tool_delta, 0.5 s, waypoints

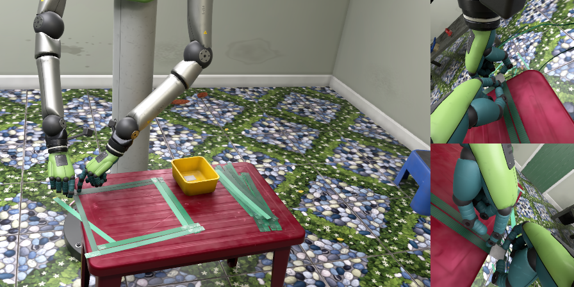R -368 920 1292, 0 100 -2, 44 -2 -90, 10, tips 17 29 106, 18 65 107, 6 44 67, -10 41 61, -22 40 55. L -273 901 1323, 9 100 5, 87 -10 49, 0, tips 33 -78 94, 29 -110 122, 5 -41 64, -10 -38 59, -22 -37 55. Camera 1397, 5 47 88, 99 -11 0

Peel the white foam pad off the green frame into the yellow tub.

R509500501500500500490t500501500i500496498m500500500r500500500l500500500 L500503506496500500500t500500500i499507501m500501501r500501501l500500500
